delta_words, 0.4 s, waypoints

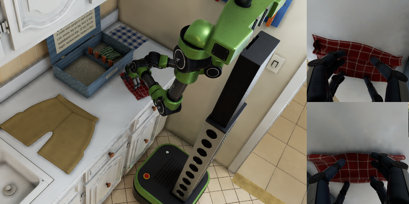R 157 1511 1428, -1 100 -4, 62 -3 -78, 60, tips 0 -39 146, 12 38 146, -12 38 147. L 97 1509 1382, 10 99 6, -66 2 75, 60, tips 0 39 145, 12 -38 146, -12 -38 147. Base. Camera 1539, 12 77 63, 99 -15 0

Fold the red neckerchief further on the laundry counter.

R left 2 down 11 near 2 open 1t500500500i500501500m500500500 L left 2 down 12 near 2 open 1t500499500i500500500m500500500
